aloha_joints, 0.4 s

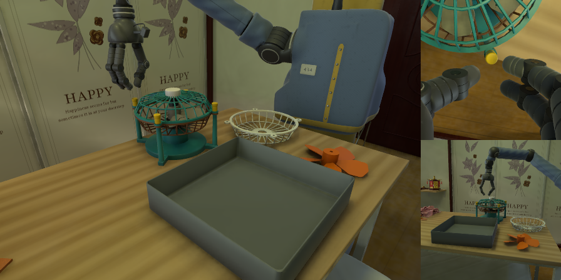R joints 142 47 -134 98 -79 31 130, 762 -426 204, 6 4 -100, 100 3 6, 24, tips 0 -24 177, 15 22 178, -15 22 178. Torso joints 459. Base. Camera 1295 236 384, -75 -51 -43, -56 83 -1
[2.477, 0.812, -2.336, 1.704, -1.380, 0.548, 2.269, 0.15, 0.000, -0.024, 0.177, 0.015, 0.022, 0.178, -0.015, 0.022, 0.178, 0.459, 0.000, 0.000, 0.000]

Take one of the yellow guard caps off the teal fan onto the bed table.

[2.450, 0.824, -2.345, 1.732, -1.335, 0.514, 2.305, 0.17, 0.000, -0.024, 0.177, 0.015, 0.023, 0.178, -0.015, 0.023, 0.178, 0.459, 0.000, 0.000, 0.000]
